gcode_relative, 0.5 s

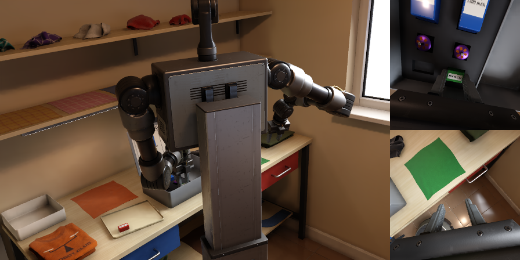R 428 -469 984, 43 0 -90, 0 -100 0, 46. L 419 26 850, 0 0 -100, 41 -91 0, 35. Base. Camera -1118 421 1746, 89 -27 -36, -32 -95 -7

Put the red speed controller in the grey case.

T2 G91 G1 X-0.1 Y0.8 Z0.8 A0.0 B0.0 C0.0 S46.0
